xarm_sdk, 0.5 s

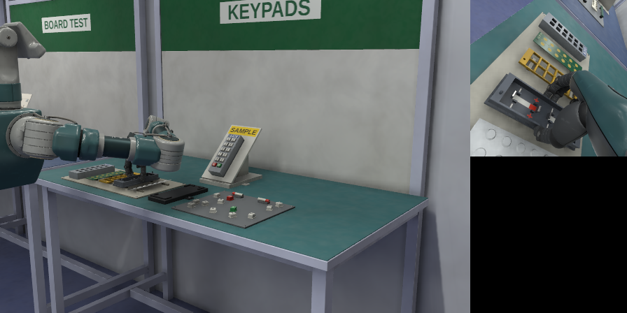R 529 23 856, 0 0 -100, 1 100 0, 47, tips 15 16 124, 23 78 125, 7 78 125, -10 40 62, -21 40 56. Base. Camera -648 -1428 1300, 76 63 -20, 64 -77 0
arm.set_servo_cartesian([528.6, 22.5, 855.8, 180.0, 0.1, 179.7])
arm.set_gripper_position(416)
arm.move_thumb(15.2, 16.0, 124.0)
arm.move_index(23.5, 77.9, 125.2)
arm.move_middle(6.5, 78.1, 125.1)
arm.move_ring(-9.8, 40.2, 61.8)
arm.move_little(-20.9, 39.9, 55.8)
base.move(0.0, 0.0, 0.0)

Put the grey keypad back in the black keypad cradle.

arm.set_servo_cartesian([527.9, 21.0, 867.1, 180.0, 0.1, 179.7])
arm.set_gripper_position(286)
arm.move_thumb(16.1, 33.5, 121.0)
arm.move_index(22.7, 69.5, 124.1)
arm.move_middle(6.3, 68.2, 123.0)
arm.move_ring(-9.7, 40.7, 57.6)
arm.move_little(-21.2, 40.9, 52.2)
